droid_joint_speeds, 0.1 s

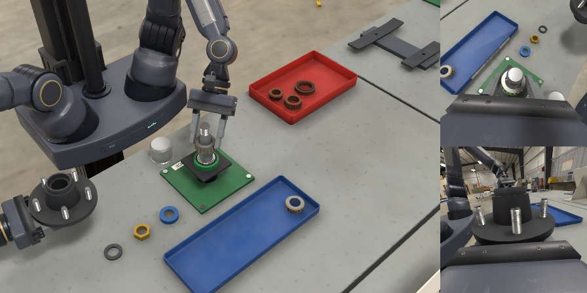R joints 70 44 32 92 35 90 46, 400 -315 113, 17 99 -1, 99 -17 -1, 77. L joints -50 25 -45 115 55 34 86, 465 40 134, 34 -54 -77, -85 -53 0, 54. Torso joints 494. Base. Camera 1170 -499 994, -55 45 -70, 64 76 -1

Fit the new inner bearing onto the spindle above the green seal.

[0.00, 0.00, 0.00, 0.00, 0.00, 0.00, 0.00, 0.39, 0.35, 0.15, 0.23, -0.08, 0.10, 0.21, -0.48, 0.60, 0.000, 0.000, 0.000, 0.00]
